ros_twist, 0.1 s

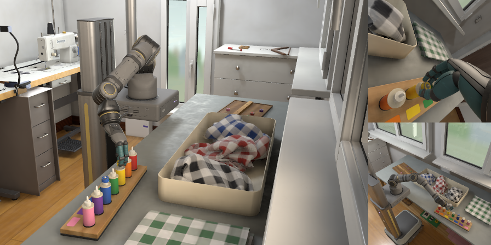R 244 -594 99, 4 -4 -100, 67 -74 5, 18, tips 12 21 105, 20 50 105, 5 54 105. Base. Camera 724 -1535 580, -27 91 -32, 95 30 2

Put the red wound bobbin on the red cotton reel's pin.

twist: {linear: {x: -0.001, y: 0.005, z: 0.062}, angular: {x: 0.00, y: 0.00, z: 0.00}}
gripper: {position: 0.029}
thumb: {thumb_x: 0.000, thumb_y: 0.000, thumb_z: 0.000}
index: {index_x: 0.000, index_y: 0.019, index_z: 0.000}
middle: {middle_x: 0.000, middle_y: 0.000, middle_z: 0.000}
cmd_vel: {linear: {x: 0.000, y: 0.000}, angular: {z: 0.00}}
